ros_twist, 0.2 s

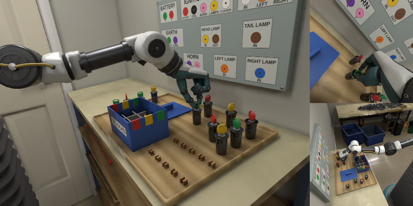R 703 -416 943, 12 -16 -98, 99 2 12, 1, tips 15 35 124, 16 59 125, 6 43 74, -10 40 66, -21 39 60. Base. Camera 318 -825 1163, 47 81 -35, 84 -54 -11

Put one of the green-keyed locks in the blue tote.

twist: {linear: {x: -0.002, y: -0.001, z: -0.011}, angular: {x: 0.00, y: 0.00, z: 0.00}}
gripper: {position: 0.000}
thumb: {thumb_x: 0.000, thumb_y: 0.015, thumb_z: 0.000}
index: {index_x: 0.000, index_y: -0.015, index_z: 0.001}
middle: {middle_x: 0.000, middle_y: 0.000, middle_z: 0.000}
ring: {ring_x: 0.000, ring_y: 0.000, ring_z: 0.000}
little: {little_x: 0.000, little_y: 0.000, little_z: 0.000}
cmd_vel: {linear: {x: 0.000, y: 0.000}, angular: {z: 0.00}}
